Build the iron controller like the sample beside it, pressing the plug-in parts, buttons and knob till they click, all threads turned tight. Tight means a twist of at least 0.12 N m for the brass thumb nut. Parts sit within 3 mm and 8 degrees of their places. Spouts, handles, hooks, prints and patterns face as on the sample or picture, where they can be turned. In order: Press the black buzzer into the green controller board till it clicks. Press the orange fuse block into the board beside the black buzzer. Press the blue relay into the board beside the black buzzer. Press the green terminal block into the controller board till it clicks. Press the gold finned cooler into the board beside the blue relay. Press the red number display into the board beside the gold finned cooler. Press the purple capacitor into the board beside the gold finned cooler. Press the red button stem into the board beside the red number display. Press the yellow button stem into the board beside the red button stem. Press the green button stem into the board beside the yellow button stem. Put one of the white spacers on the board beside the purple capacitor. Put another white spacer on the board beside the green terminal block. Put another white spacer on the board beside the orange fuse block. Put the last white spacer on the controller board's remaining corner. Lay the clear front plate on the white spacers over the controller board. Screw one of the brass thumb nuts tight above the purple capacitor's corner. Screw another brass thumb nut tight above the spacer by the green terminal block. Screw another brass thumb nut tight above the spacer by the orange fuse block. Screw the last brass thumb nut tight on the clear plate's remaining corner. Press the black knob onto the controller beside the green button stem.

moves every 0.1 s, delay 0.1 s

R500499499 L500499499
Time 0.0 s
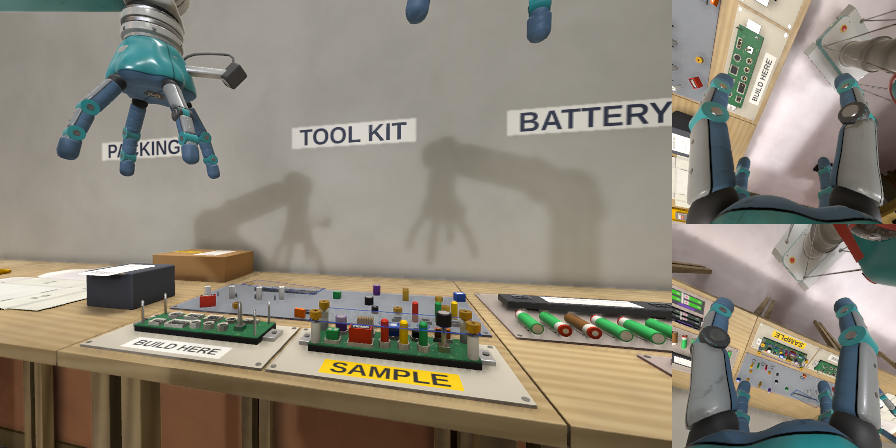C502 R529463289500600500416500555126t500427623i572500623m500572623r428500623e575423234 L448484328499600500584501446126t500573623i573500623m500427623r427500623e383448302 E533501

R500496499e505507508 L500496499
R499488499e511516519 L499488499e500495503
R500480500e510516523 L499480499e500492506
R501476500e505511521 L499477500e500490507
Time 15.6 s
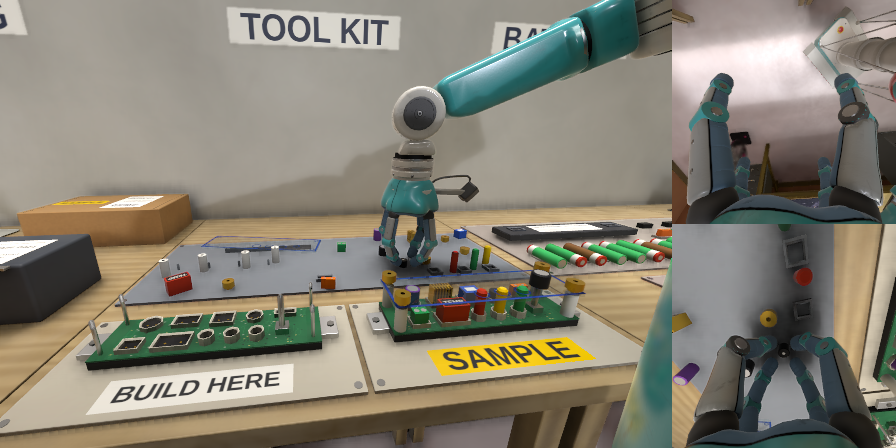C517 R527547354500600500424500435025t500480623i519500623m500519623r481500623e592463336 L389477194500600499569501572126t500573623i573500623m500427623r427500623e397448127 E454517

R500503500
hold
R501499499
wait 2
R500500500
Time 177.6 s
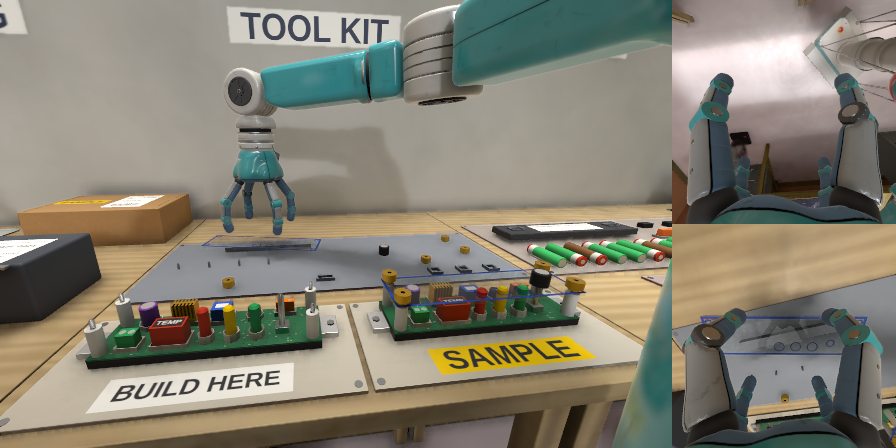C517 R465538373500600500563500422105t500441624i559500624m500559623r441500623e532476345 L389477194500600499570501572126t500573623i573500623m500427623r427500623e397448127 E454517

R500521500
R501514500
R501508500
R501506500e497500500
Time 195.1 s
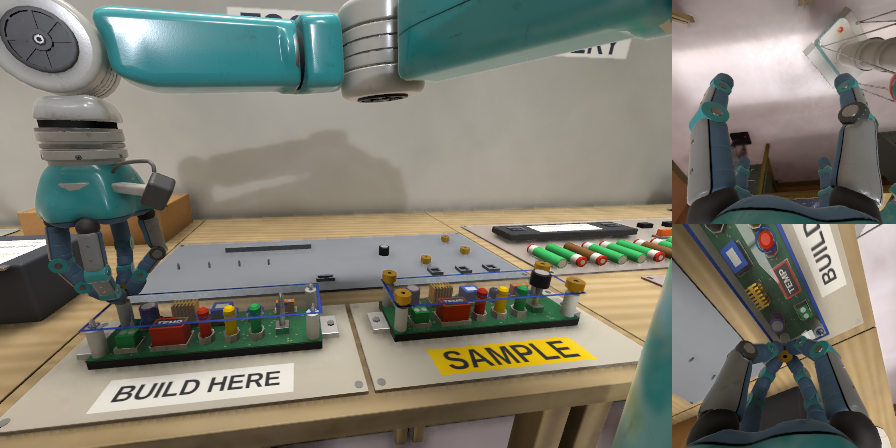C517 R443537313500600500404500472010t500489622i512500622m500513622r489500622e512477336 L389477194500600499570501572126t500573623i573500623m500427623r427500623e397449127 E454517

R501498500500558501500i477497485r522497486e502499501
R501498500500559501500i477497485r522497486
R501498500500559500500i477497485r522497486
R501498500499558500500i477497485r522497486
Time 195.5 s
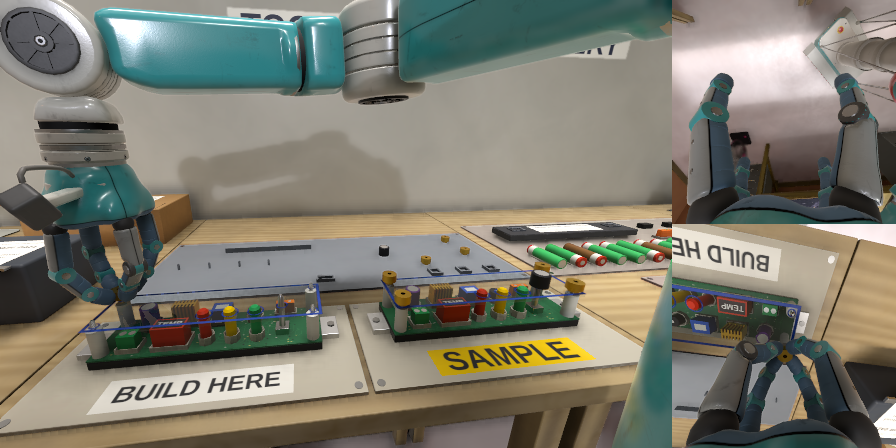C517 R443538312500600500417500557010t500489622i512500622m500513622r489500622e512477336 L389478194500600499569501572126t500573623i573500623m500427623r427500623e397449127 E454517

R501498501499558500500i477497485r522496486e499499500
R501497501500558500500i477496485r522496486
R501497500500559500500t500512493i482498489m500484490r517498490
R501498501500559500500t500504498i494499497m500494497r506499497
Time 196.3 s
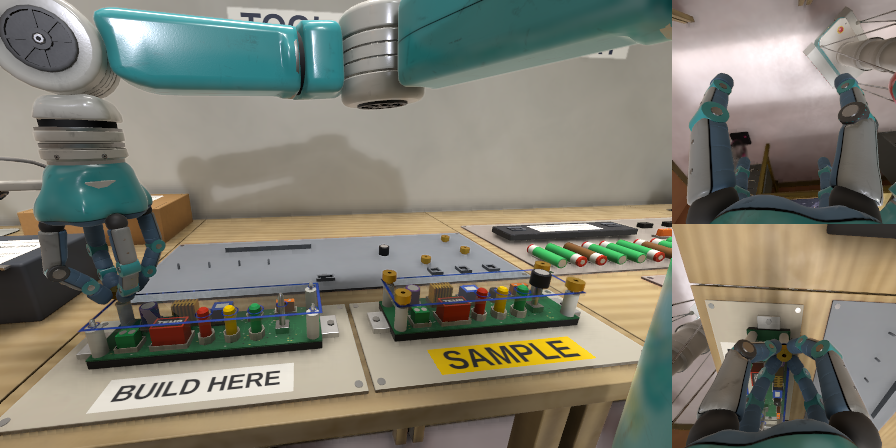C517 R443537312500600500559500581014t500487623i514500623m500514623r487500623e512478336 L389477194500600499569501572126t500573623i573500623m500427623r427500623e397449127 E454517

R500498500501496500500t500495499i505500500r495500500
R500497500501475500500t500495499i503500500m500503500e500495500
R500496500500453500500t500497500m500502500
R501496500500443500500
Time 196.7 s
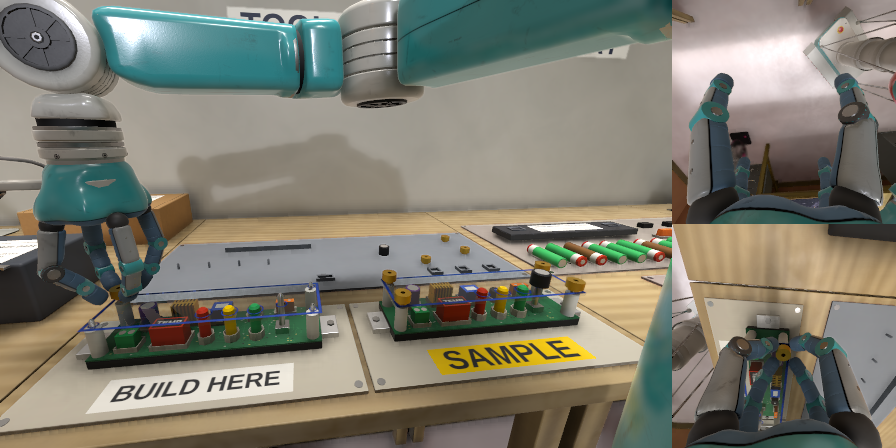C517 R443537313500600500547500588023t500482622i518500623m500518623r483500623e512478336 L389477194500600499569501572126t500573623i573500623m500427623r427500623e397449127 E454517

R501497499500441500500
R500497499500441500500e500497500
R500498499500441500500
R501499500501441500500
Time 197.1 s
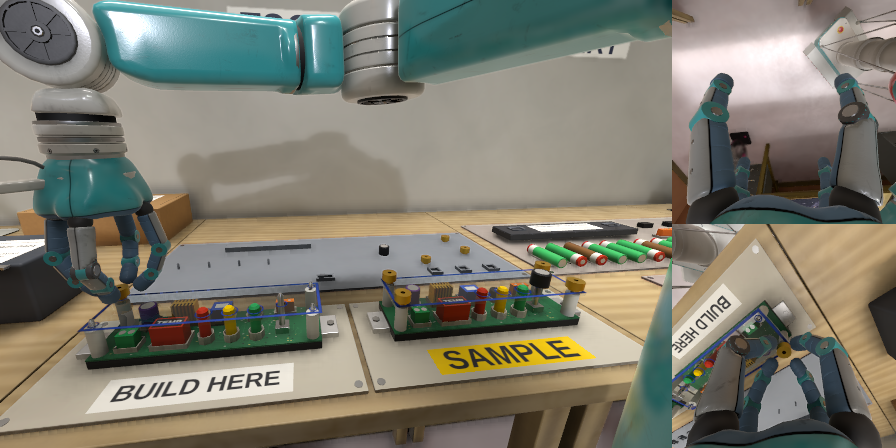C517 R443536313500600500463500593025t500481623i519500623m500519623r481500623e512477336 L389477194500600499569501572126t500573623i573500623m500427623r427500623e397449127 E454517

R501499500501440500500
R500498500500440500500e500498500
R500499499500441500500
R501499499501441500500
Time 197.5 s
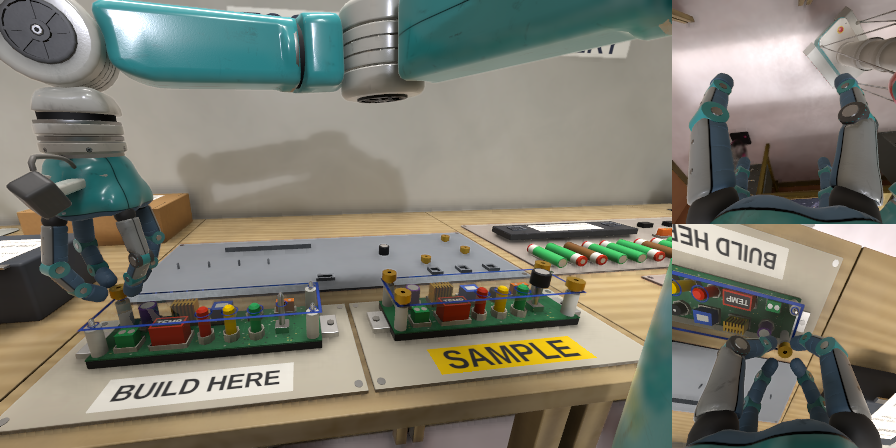C517 R443536313500600500404500529025t500481623i519500623m500519623r481500623e512476336 L389477194500600499569501572126t500573623i573500623m500427623r427500623e397449127 E454517

R501499499501441500500
R500498500500441500500e500498500
R500498500500441500500
R501498500501441500500
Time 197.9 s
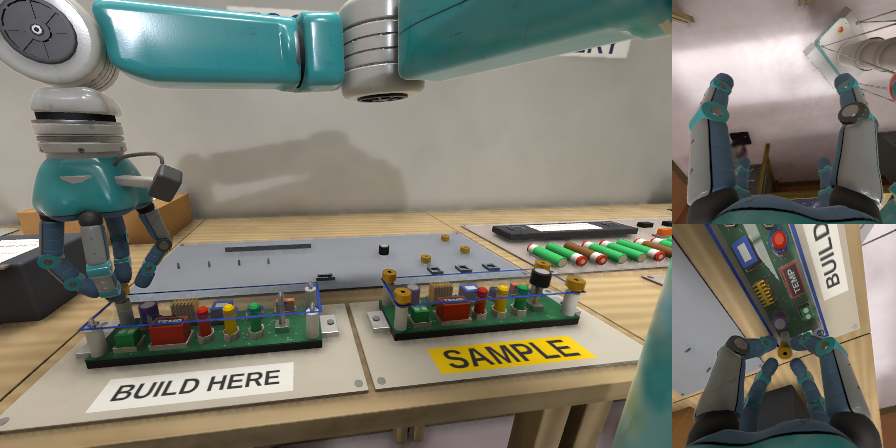C517 R443536313500600500417500444025t500481623i519500623m500519623r481500623e512476336 L389477194500600499569501572126t500573623i573500623m500427623r427500623e397448127 E454517

R501499499501440500500
R501499499500440500500e500498500
R500499499500441500500
R500498500501441500500
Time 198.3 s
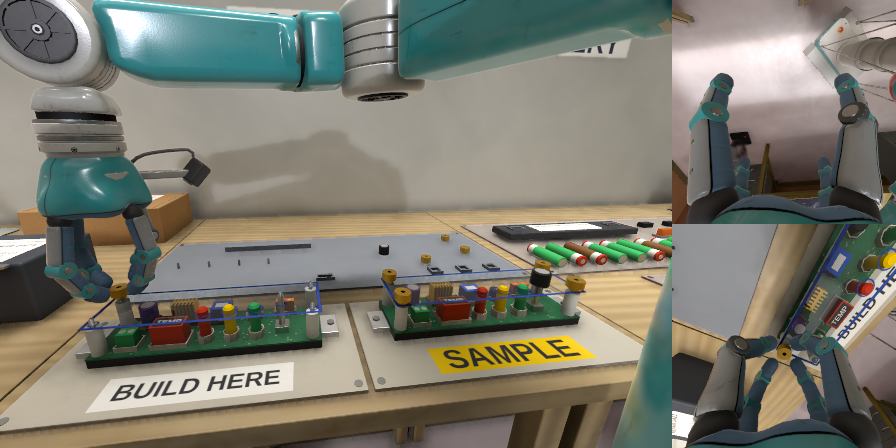C517 R443536313500600500492500400025t500481623i519500623m500519623r481500623e512476336 L389477194500600499570501572126t500573623i573500623m500427623r427500623e397448127 E454517

R501499500501441500500
R501500500501441500500
R501500499500441500500t500504500i496500500m500497500r504500500e500498500
R500501499500441500500t500505500m500496500
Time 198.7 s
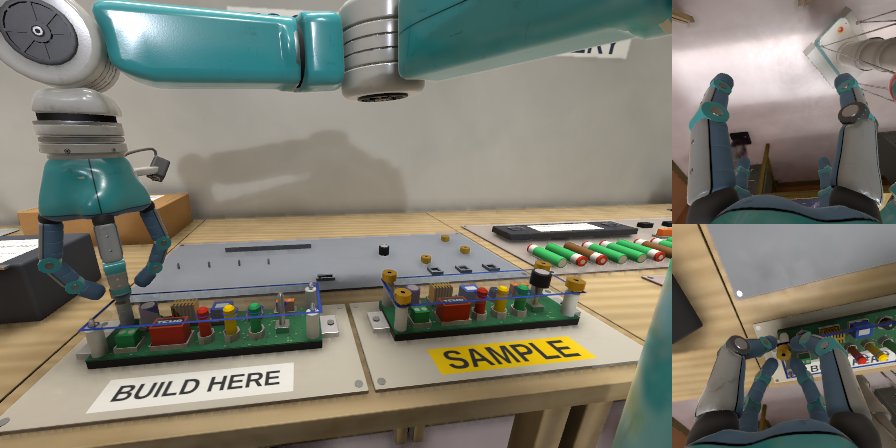C517 R443536313500600500572500431025t500481623i519500623m500519623r481500623e512477336 L389477194500600499570501572126t500573623i573500623m500427623r427500623e397449127 E454517

R500501500501445500500t500505500i496500500r504500500
R501501499500465500500t500505500i495500500m500496500r505500500
R501500499500487500500t500504500i495500500m500496500r501500500
R501499500t500500499m500496500r499500500
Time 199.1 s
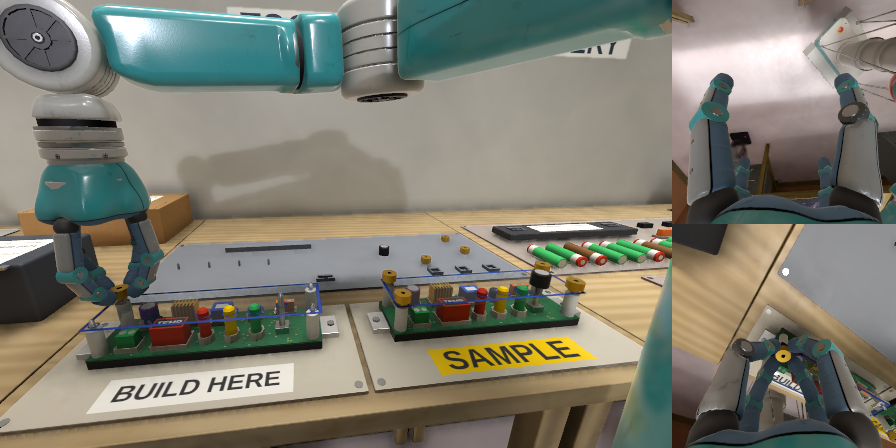C517 R443537313500600500600500498016t500486623i515500623m500515623r485500623e512477336 L389477194500600499569501572126t500573623i573500623m500427623r427500623e397449127 E454517

Rt500504498i495500497m500495498r506500497
R501499500500505500500t500510494i487500492m500487492r516500491
R501499500500525500500t500513493i485500490m500485490r519500489
R501499499500547500500m500486492r518500491e500499500
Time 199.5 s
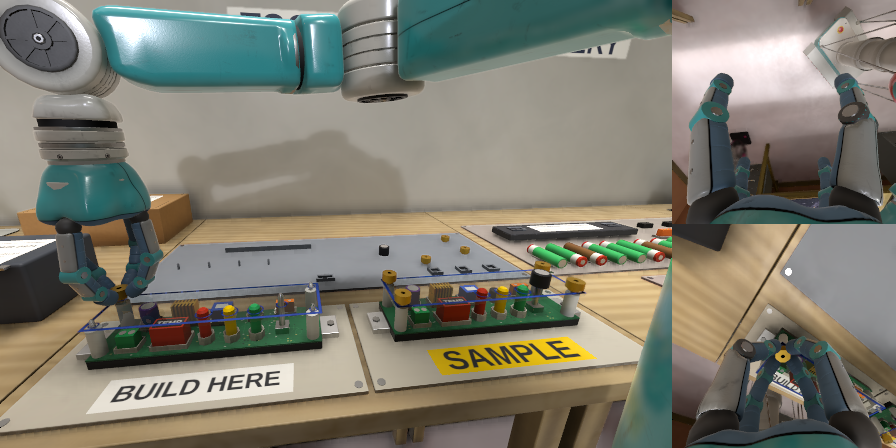C517 R443537313500600500600500497013t500487623i512500622m500513622r486500623e512477336 L389477194500600499569501572126t500573623i573500623m500427623r427500623e397449127 E454517

R501498499500557500500i487500493r518500491
R500498499500559500500i486500492m499486492r519500490
R500498499500559500500t500513493i484500490m499484490r522500487
R500498499500559501500t500511494i486500492m499485491r519500489e500499500
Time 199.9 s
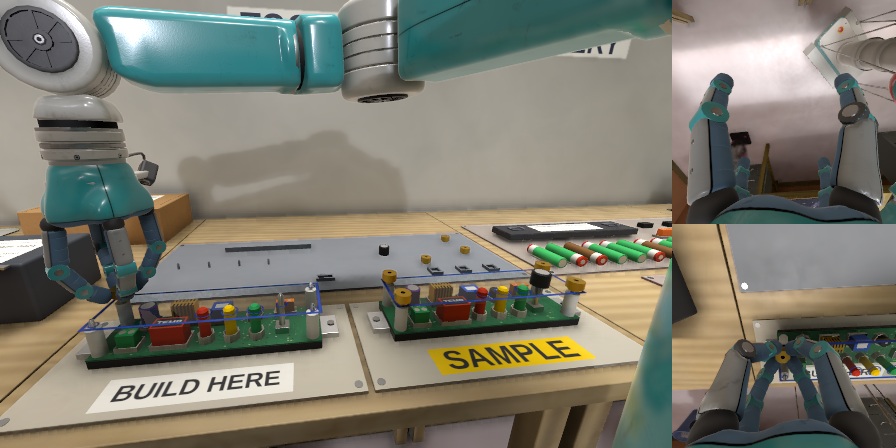C517 R443537313500600500569500427011t500488622i511500622m500512622r486500623e512477336 L389477194500600499569501572126t500573623i573500623m500427623r427500623e397449127 E454517

R500498500500559501500t500510495i487500493m499486492r518500490
R500498500499560500500t500510494i486500492m499484491r519500489
R500498500499560500500t500512493i484500490m499482489r521500487
R499498500500559500500t500513492i482500488m499479487r523500485e498498499
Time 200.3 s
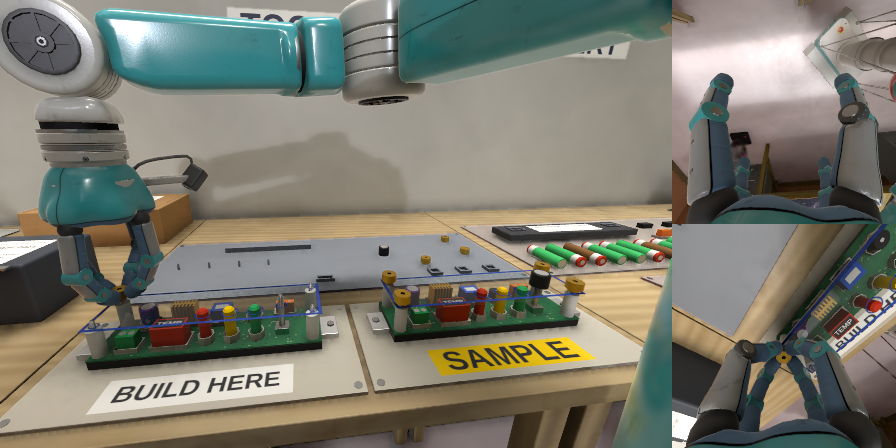C517 R443538313500600500487500401011t500489622i511500622m500513622r486500623e512478336 L389477194500600499569501572126t500573623i573500623m500427623r427500623e397449127 E454517

R499498500500559500500t500514492i480500487m499478486r524500485
R500498500500559500500m499478486
R500498501500560500500m499479487r523500486
R500498501500560500500m499479487r522500486e500499500
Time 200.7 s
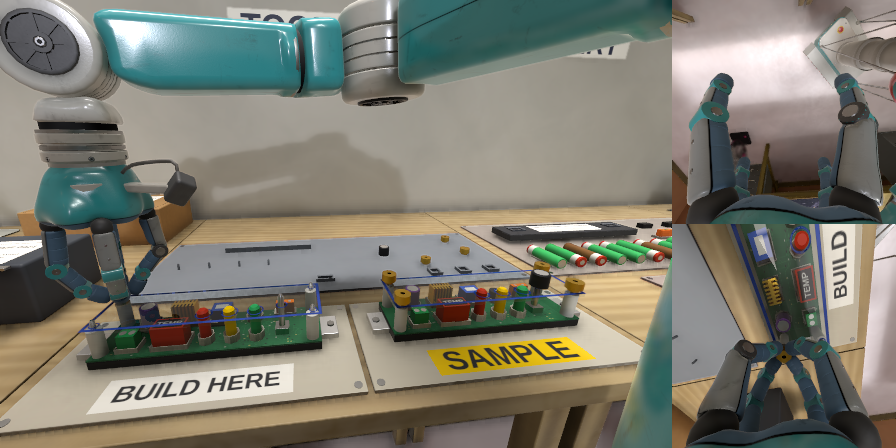C517 R443538312500600500415500448010t500489622i511500622m500512622r488500622e512478336 L389477194500600499569501572126t500573623i573500623m500427623r427500623e397449127 E454517

R500498501500559500500m499480487
R501498501500559500500m499480487
R501498501500560501500m499480487
R501498501500560501500m499480487e501499501
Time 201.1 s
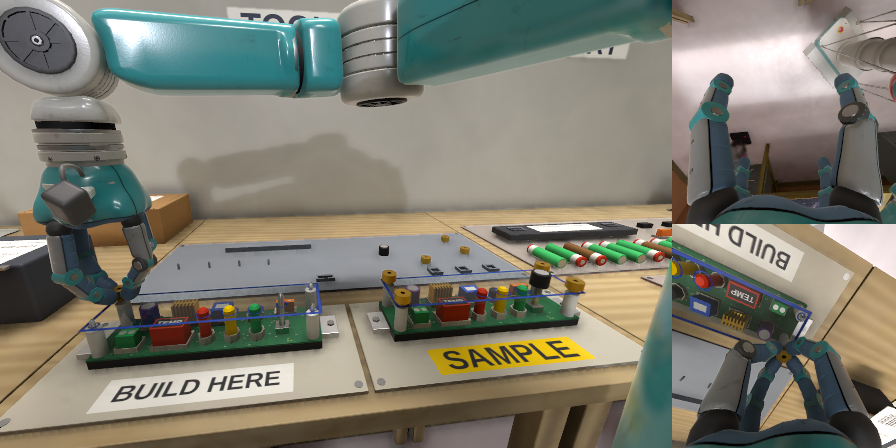C517 R443538312500600500406500534011t500489622i511500622m500512622r488500622e512478336 L389477194500600499569501572126t500573623i573500623m500427623r427500623e397449127 E454517

R501498502500559500500m499480487
R501498502500559500500m499480487
R501498501500560500500m499480487
R501498501500560500500t500511493i484500491m499485491r517500490e501500500
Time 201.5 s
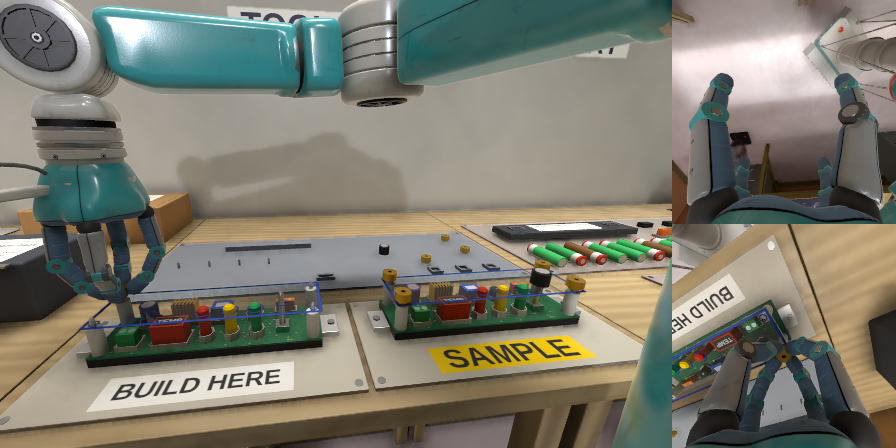C517 R443537312500600500467500595010t500488622i511500622m500512622r488500622e512478336 L389477194500600499569501572126t500573623i573500623m500427623r427500623e397448127 E454517

R501498501500560500500t500504498i494500497m500494497r506500497
R502498501500555500500t500499500i501500500m500501500r499500500
R502498501500534500500t500498500i502500500m500502500r498500500
R501498501500509500500t500497500i503500500m500503500r497500500
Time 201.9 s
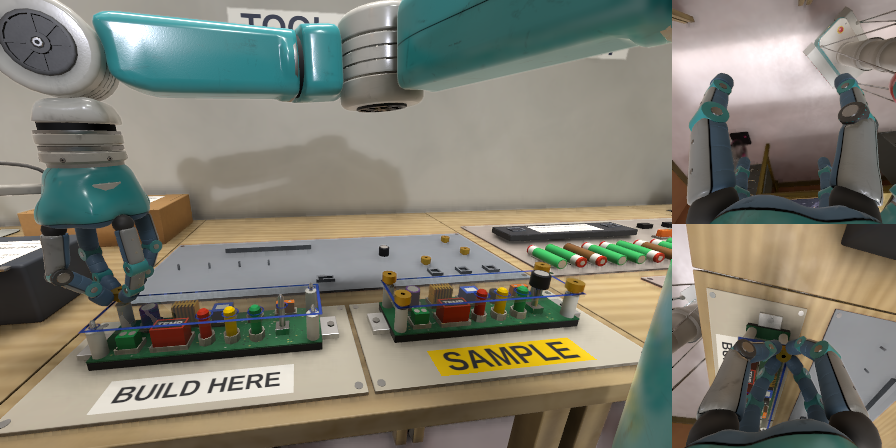C517 R443538312500600500551500586013t500487623i513500622m500513622r486500622e512479336 L389478194500600499569501572126t500573623i573500623m500427623r427500623e397449127 E454517

R501497500500478500500i503500500m500503500r497500500e499495500
R501496500500453500500t500498500
R501495499501442500500m500501500r499500500
R501496499501441500500
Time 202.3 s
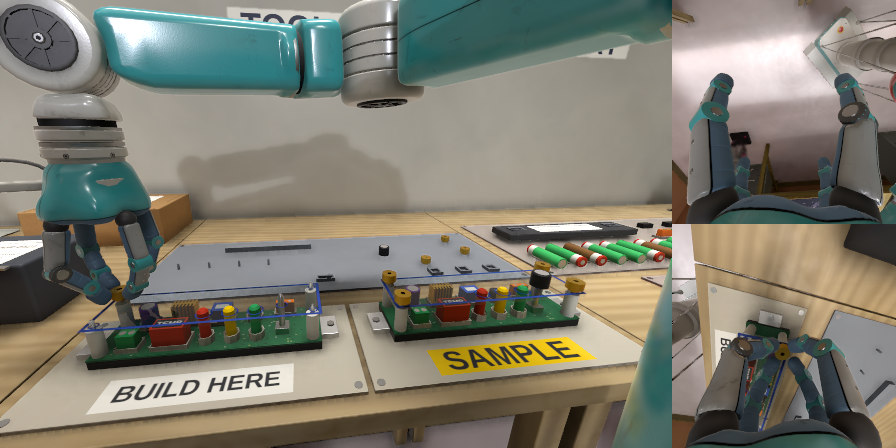C517 R443537313500600500529500596019t500484623i516500622m500516622r483500623e512478336 L389477194500600499569501572126t500573623i573500623m500427623r427500623e397449127 E454517

R500497499500441500500t500499500i502500500m500501500r499500500
R500499499500441500500t500498500m500502501e500498500
R501499499500441500500i502500500r498500500
R501498500500440500500m500502501
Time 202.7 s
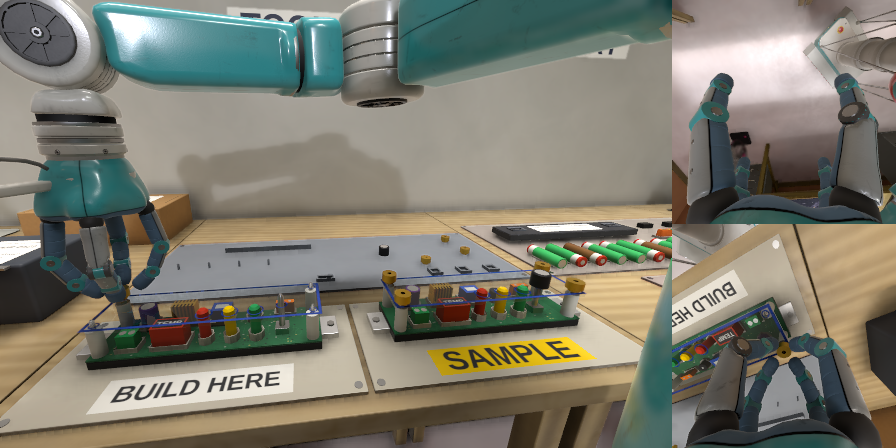C517 R443536313500600500444500583021t500482623i517500623m500517622r482500623e512478336 L389477194500600499569501572126t500573623i573500623m500427623r427500623e397449127 E454517

R500499500500440500500
R500499500501441500500e500498500
R501499499501441500500i501500500
R501498499500441500500m500501500
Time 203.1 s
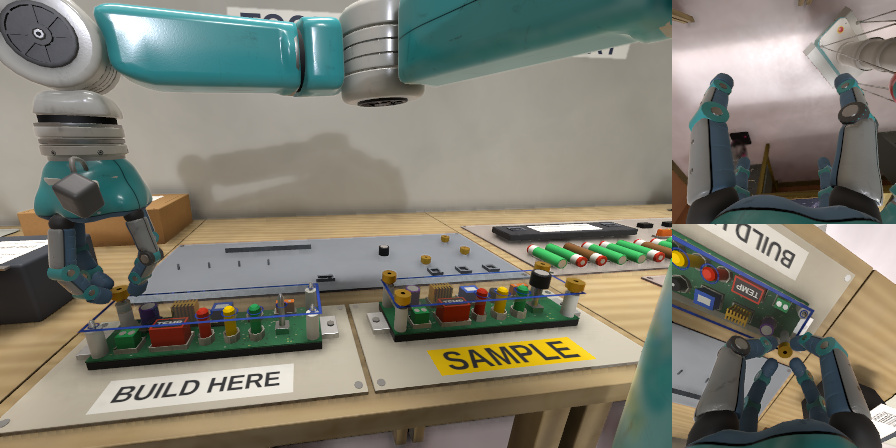C517 R443536313500600500400500507024t500481623i518500623m500518623r481500623e512477336 L389477194500600499569501572126t500573623i573500623m500427623r427500623e397449127 E454517

R501498499500441500500
R500499500501441500500e500497500
R500499499501440500500
R500498499500440500500
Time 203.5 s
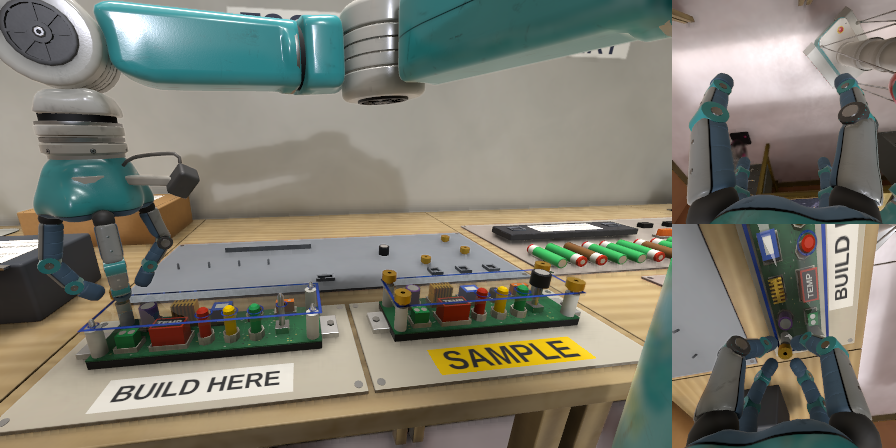C517 R443536313500600500431500427025t500481623i519500623m500519623r481500623e512477336 L389477194500600499569501572126t500573623i573500623m500427623r427500623e397449127 E454517

R501499500500441500500
R501499500501441500500
R501499499501441500500e500497500
R500499499500441500500
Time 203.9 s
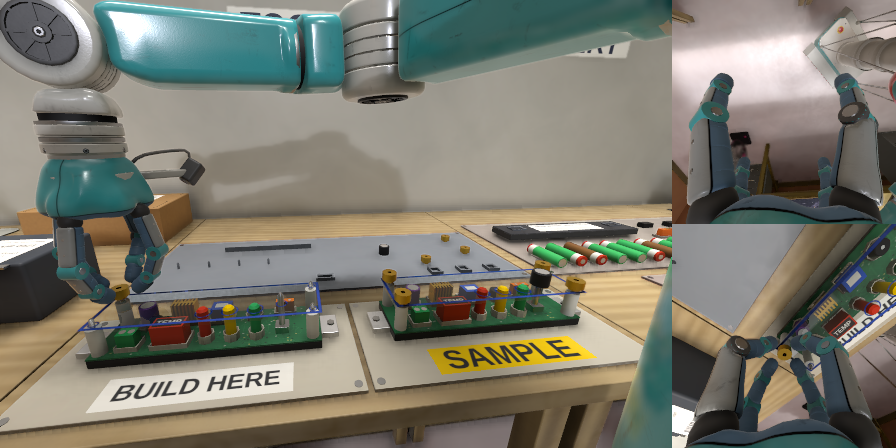C517 R443536313500600500514500401025t500481623i519500623m500519623r481500623e512477336 L389477194500600499569501572126t500573623i573500623m500427623r427500623e397449127 E454517

R500499500500441500500
R501500500501441500500t500504500i497500500m500496500r503500500
R501501499501441500500i496500500r504500500e500499500
R500502499500445500500t500505500m500495500
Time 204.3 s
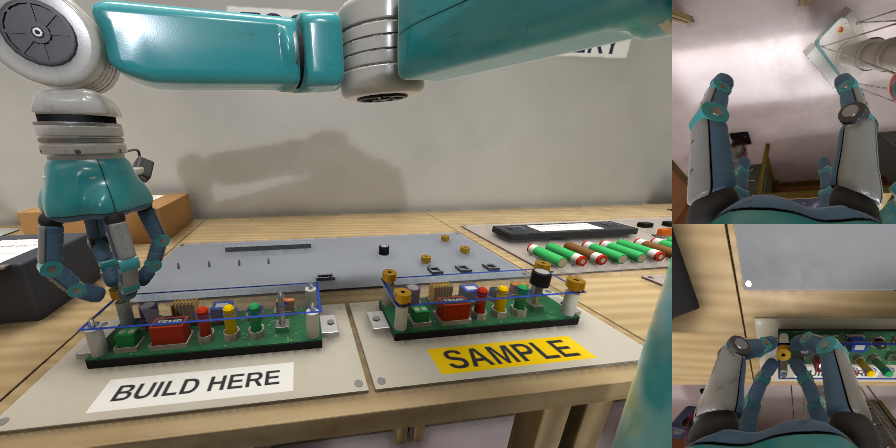C517 R443536313500600500586500449024t500482623i519500623m500519623r481500623e512477336 L389477194500600499569501572126t500573623i573500623m500427623r427500623e397448127 E454517

R500501500500465500500t500505500i496500500m500495500r504500500
Rt500504500i496500500m500495500r504500500
R501498500500498500500t500499500i496500500r499500500
Rt500503498i496500498m500495497r504500498
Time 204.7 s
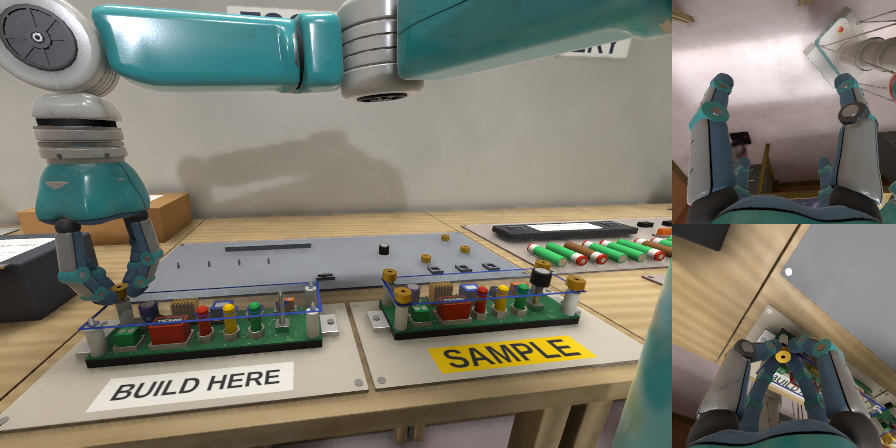C517 R443537313500600500600500499014t500487623i514500623m500514624r485500623e512476336 L389477194500600499569501572126t500573623i573500623m500427623r427500623e397448127 E454517

R501499500t500510494i488500493m500486492r513500493
Rt500516491i482500488m500480487r521500488
Rt500512494i487500493m500484491r517500491
R501498499500513500500t500515492i483500490m500479487r521500487
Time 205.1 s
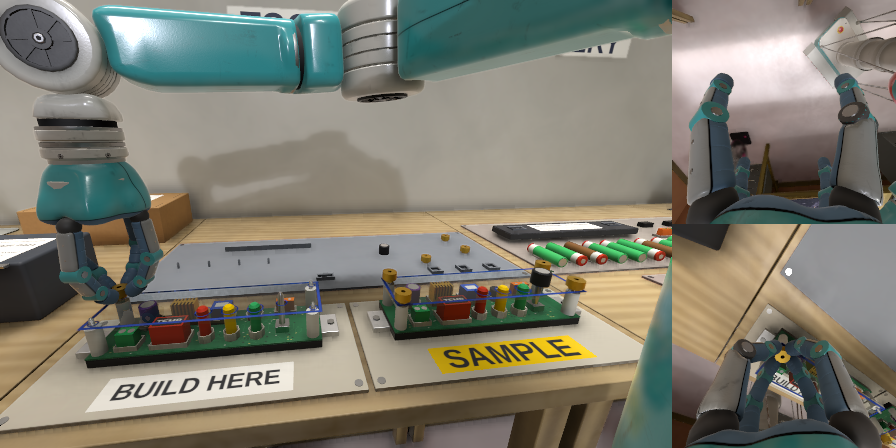C517 R443537313500600500600500500011t500488622i511500621m500512622r486500622e512477336 L389477194500600499569501572126t500573623i573500623m500427623r427500623e397448127 E454517

R501498499500537501500t500516491i482500489m500478486r522500486
R501498499500554501500i482500488e500499500
R501498500500559500500
R500498500500559500500t500517489i480500487m500477484r523500485
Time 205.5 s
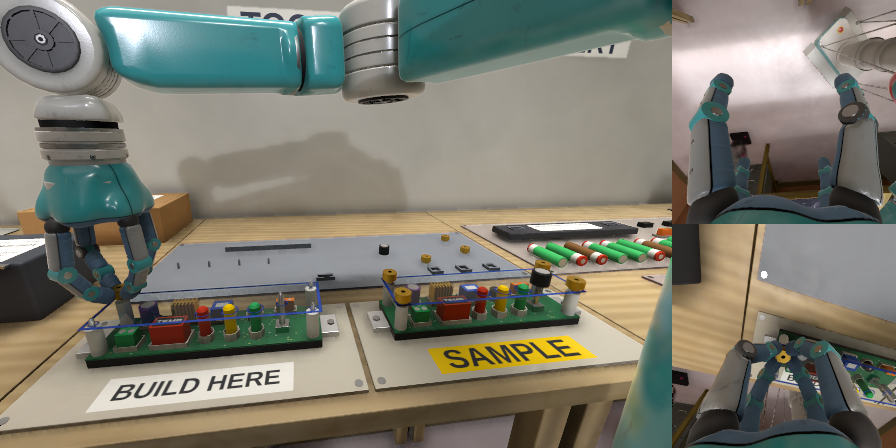C517 R443538313500600500589500454010t500488622i511500621m500512622r487500622e512477336 L389477194500600499569501572126t500573623i573500623m500427623r427500623e397449127 E454517

R500498500500559500500t500515491i482500489m500478486r521500487
R500498500499559500500t500516490i481500488m500477485r522500486e500499500
R500498500499559500500t500518488i478500485m500474481r525500483
R500498500500560500500t500520486i475500482m500471478r527500480
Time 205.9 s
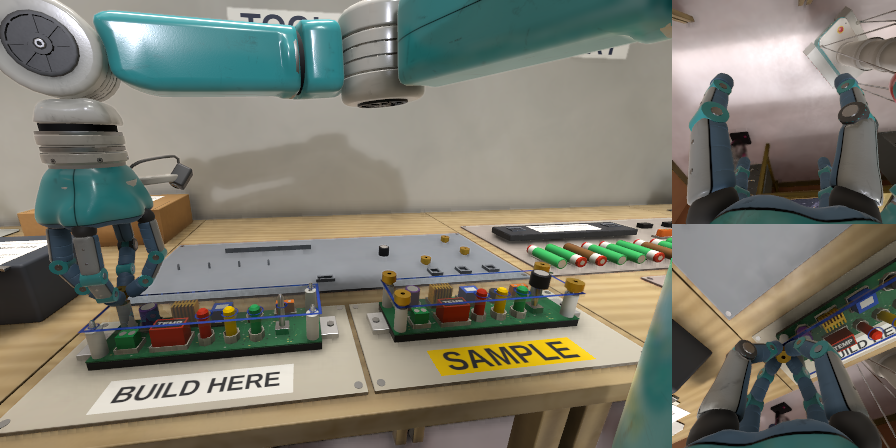C517 R443538312500600500520500402010t500489622i511500621m500512622r487500622e512478336 L389478194500600499569501572126t500573623i573500623m500427623r427500623e397449127 E454517

R500498500500560500500t500521485i474500481m500470477r528500479
R500497501500559500500r528500479e500499500
R500497501500559500500i474500480m500470476
R500497501500560501500
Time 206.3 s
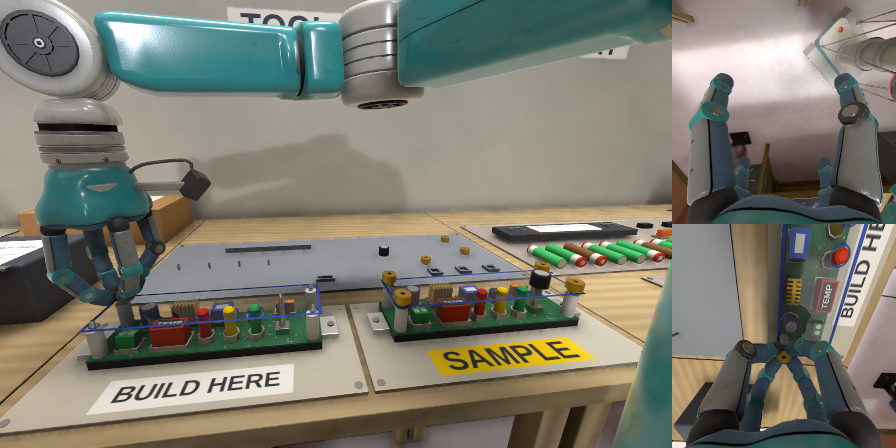C517 R443538312500600500436500423009t500489622i511500621m500512622r488500621e512478336 L389477194500600499569501572126t500573623i573500623m500427623r427500623e397449127 E454517

R500497501500560501500
R500497501500559500500e500498500
R501497501500559500500
R501497501500560500500
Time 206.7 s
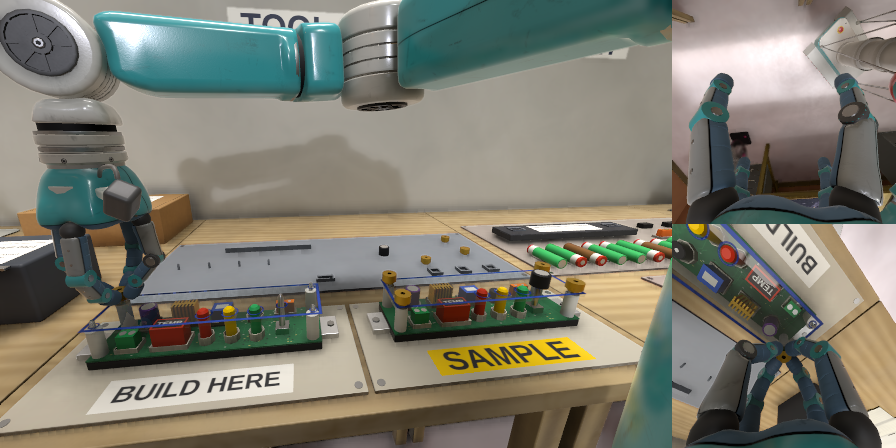C517 R443538312500600500400500501009t500489622i511500621m500512622r488500621e512479336 L389477194500600499569501572126t500573623i573500623m500427623r427500623e397449127 E454517

R501497502500560500500
R501497501500559501500e502500501
R501497501500559501500
R501497501500560500500
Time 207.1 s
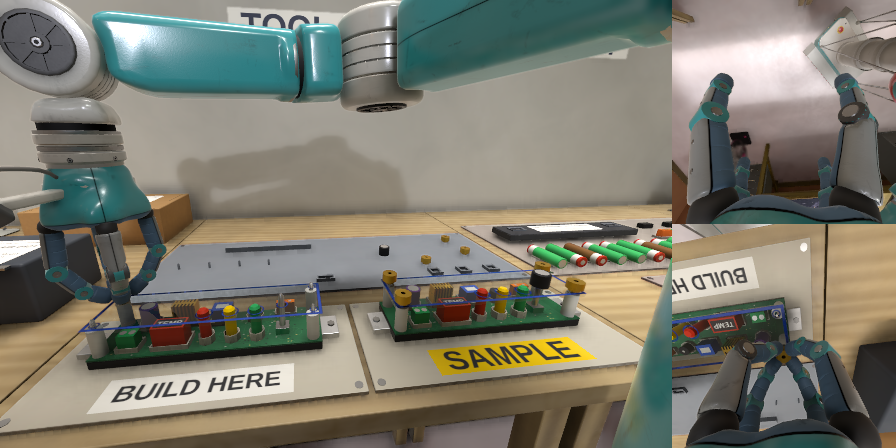C517 R443538312500600500438500579009t500489622i511500621m500512622r488500621e512479336 L389477194500600499569501572126t500573623i573500623m500427623r427500623e397449127 E454517

R502497501500560500500e502500501
R502497501500559500500t500512493i486500492m500483490r516500491
R502497501500559500500t500501500i499500500m500499500r501500500
R502497501500546500500t500499500i501500500m500501500r499500500
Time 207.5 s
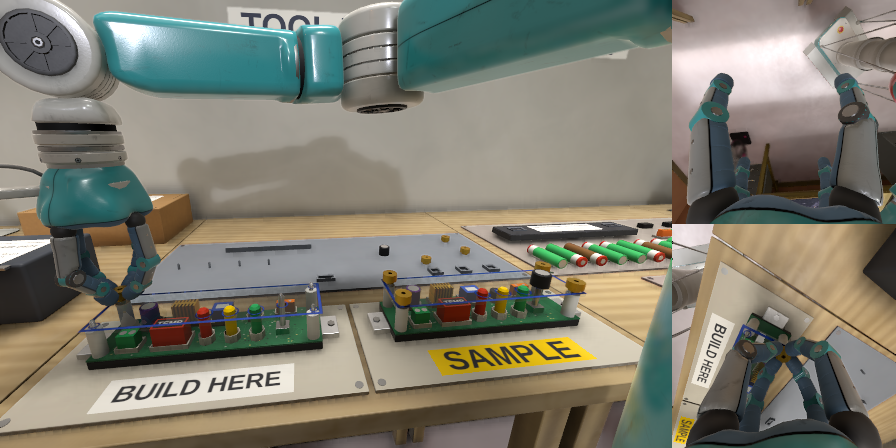C517 R443538312500600500523500597010t500489622i511500621m500512622r488500622e512480336 L389477194500600499569501572126t500573623i573500623m500427623r427500623e397449127 E454517

R502498500500523500500t500498500i502500500m500503500r498500500e502499501
R501498500500493500500t500497499i503500499m500503499r497500499
R501496500500463500500t500498499
R501495500500446500500m500502500
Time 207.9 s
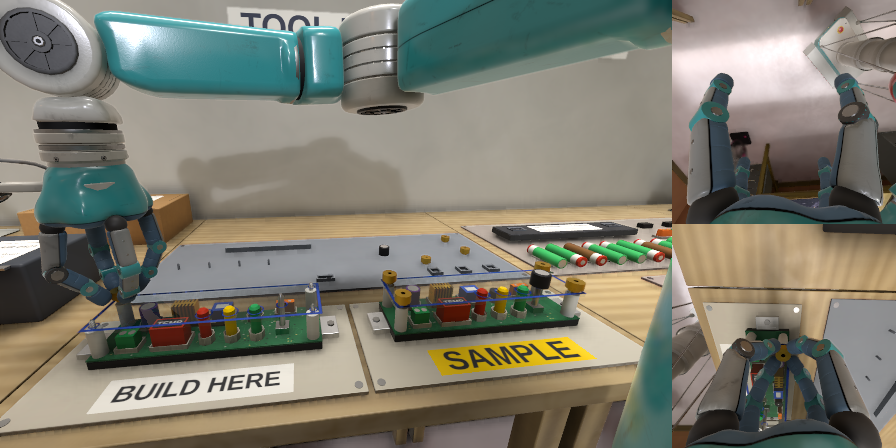C517 R443538313500600500555500584016t500485623i514500622m500514622r485500622e512480336 L389477194500600499569501572126t500573623i573500623m500427623r427500623e397449127 E454517

R501496499500441500500r500500499e499495500
R500497499500441500500m500502500r501500500e500496500
R500498499501441500500t500498501i502500501m500502501r499500501
R501499499501441500500i503500502m500503501r498500502
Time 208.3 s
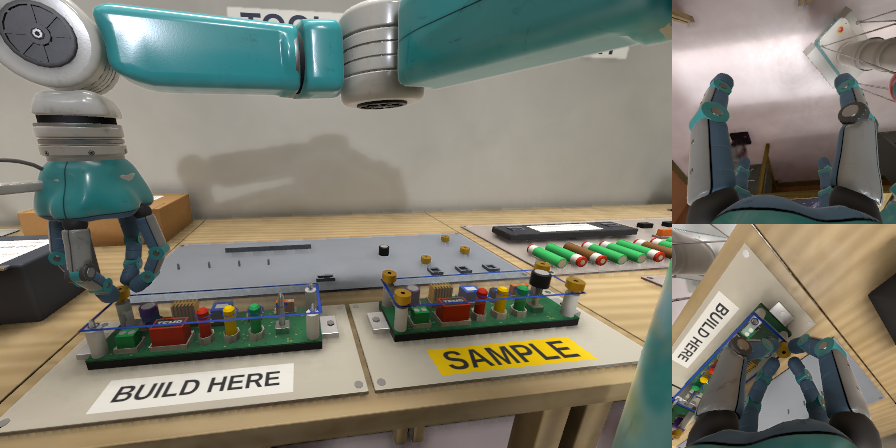C517 R443536313500600500473500596019t500484622i515500621m500516622r484500621e512478336 L389477194500600499569501572126t500573623i573500623m500427623r427500623e397449127 E454517

R501499500500441500500t500497501e499498500
R500498500500441500500i502500501r498500501
R500498500500441500500
R501498499500440500500i501500500
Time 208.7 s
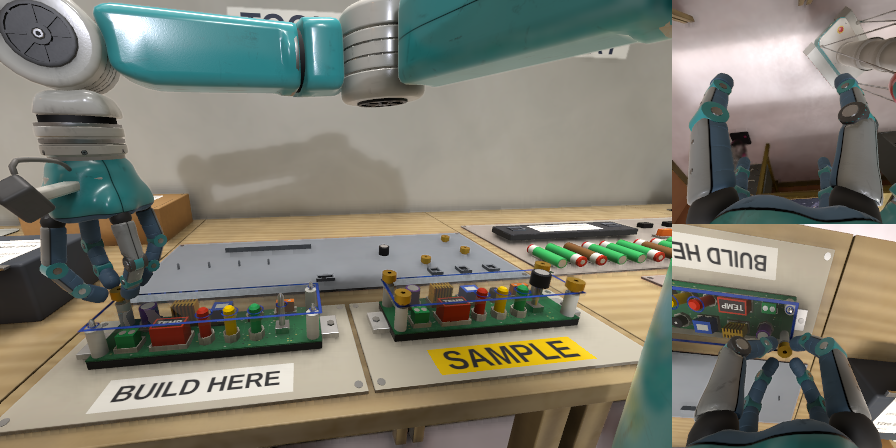C517 R443536313500600500408500540024t500481623i518500623m500518623r482500623e512478336 L389477194500600499569501572126t500573623i573500623m500427623r427500623e397449127 E454517

R501499499501440500500r499500500e500497500
R501499499501441500500
R500498499500441500500
R500499499500441500500
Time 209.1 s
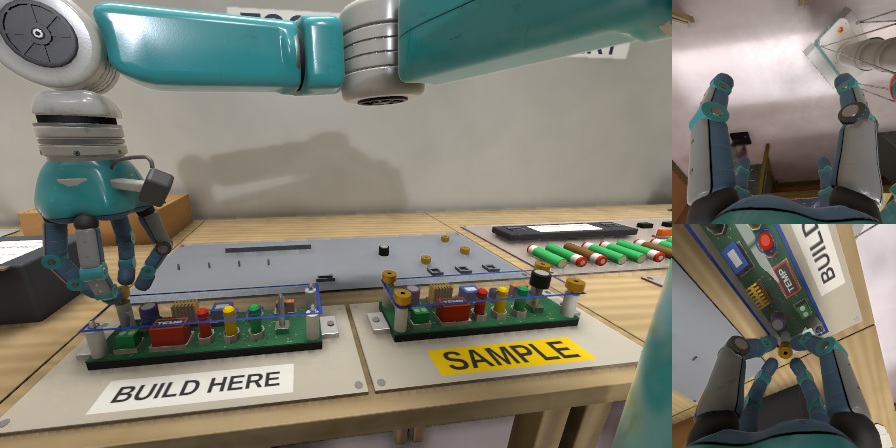C517 R443536313500600500411500454024t500481623i519500623m500519623r481500623e512477336 L389477194500600499570501572126t500573623i573500623m500427623r427500623e397449127 E454517

R500499500501441500500
R501499500501441500500e500498500
R501498499500441500500
R501498499500440500500
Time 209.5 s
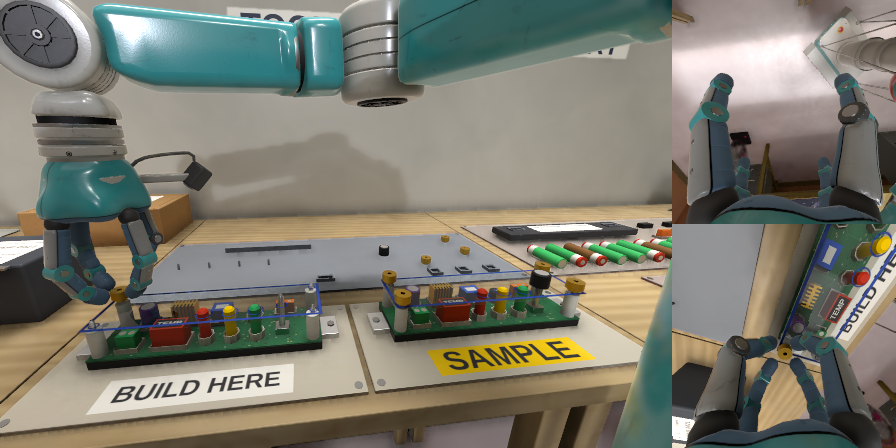C517 R443537313500600500480500402024t500481623i519500623m500519623r481500623e512478336 L389477194500600499569501572126t500573623i573500623m500427623r427500623e397449127 E454517

R500499500501440500500
R500499500501441500500e500497500
R501500499500441500500
R501501499500441500500t500505500i496500500m500496500r505500500
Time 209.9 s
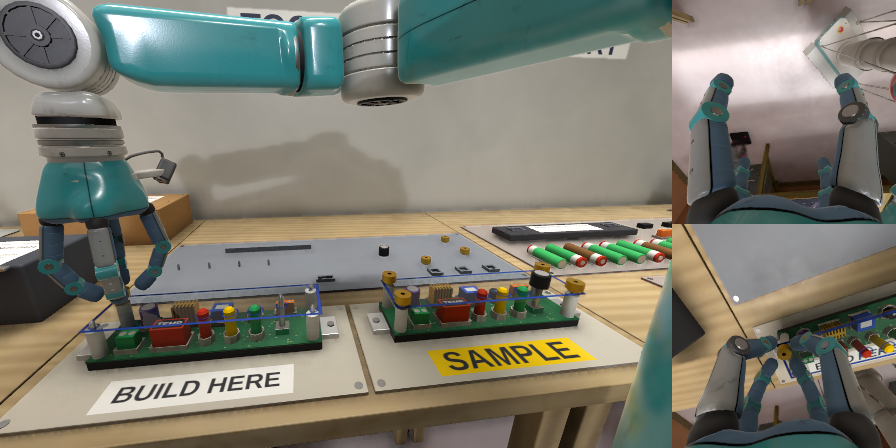C517 R443537313500600500564500423024t500481623i519500623m500519623r481500623e512477336 L389478194500600499569501572126t500573623i573500623m500427623r427500623e397449127 E454517

R501502500501441500500
R500501500501454500500t500505500i496500500m500495500r505500500
R500500499500477500500t500505500i495500500m500495500r505500500
Rt500502500i497500500m500497500r503500500
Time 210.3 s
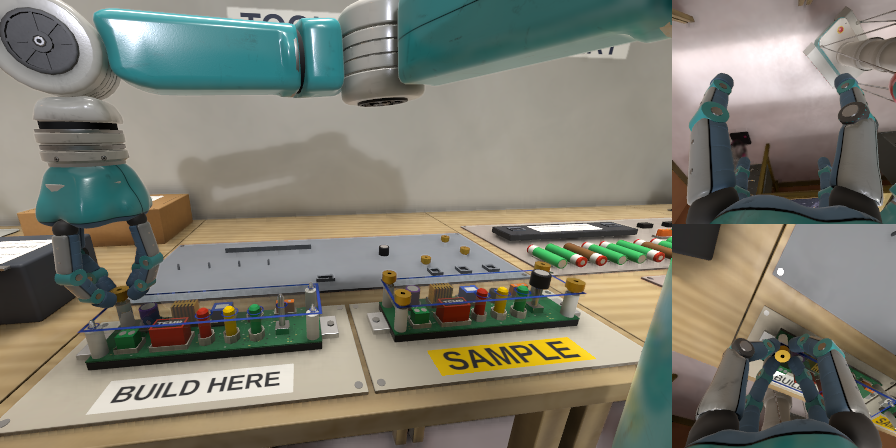C517 R443538313500600500600500494017t500485623i516500623m500515623r485500623e512478336 L389477194500600499569501572126t500573623i573500623m500427623r427500623e397449127 E454517

Rt500507496i490500495m500491495r510500495
Rt500512492i483500489m500483489r518500488
R501499500500514500500t500513492i483500489m500482489r519500488e499497500
R501498500500537500500m500483489
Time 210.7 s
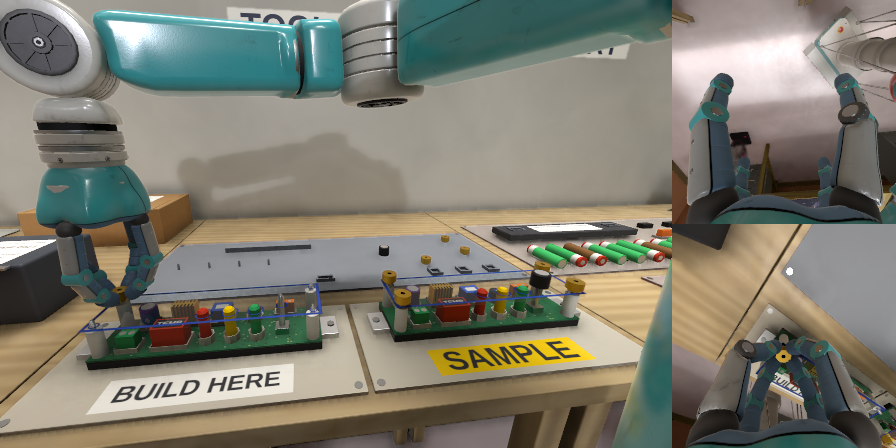C517 R443538312500600500600500500011t500488622i512500622m500512622r487500623e512478336 L389477194500600499569501572126t500573623i573500623m500427623r427500623e397449127 E454517

R501497500500553500500t500514492i482500489m500481488r521500487
R501497500500559500500t500514491i481500488m500480487r522500486
R501497500500560501500t500515490i480500486m500478485r523500484e502499501
R501497500500559501500t500518489i477500484m500475483r526500482
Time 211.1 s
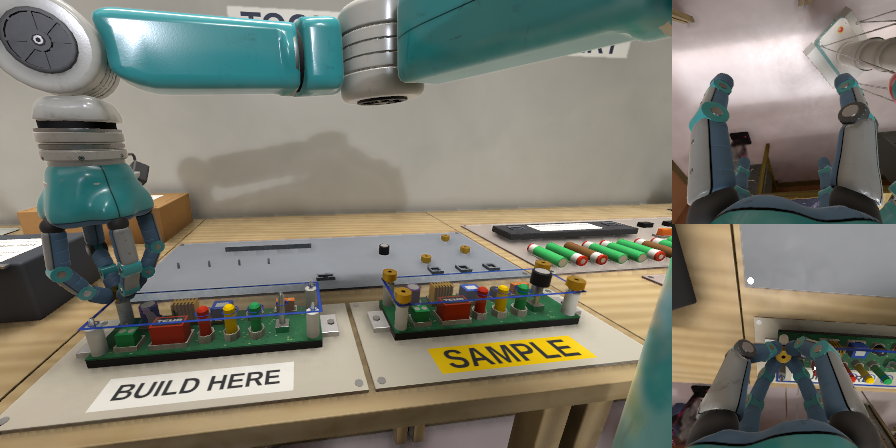C517 R443537312500600500576500436010t500488622i511500621m500512622r488500622e512478336 L389477194500600499570501572126t500573623i573500623m500427623r427500623e397448127 E454517

R501497500500559500500t500519487i475500481m500473479r529500478
R500497500499560500500t500520486i474500480m500471478r530500477
R500497500499560500500e500499500
R501497500500559500500
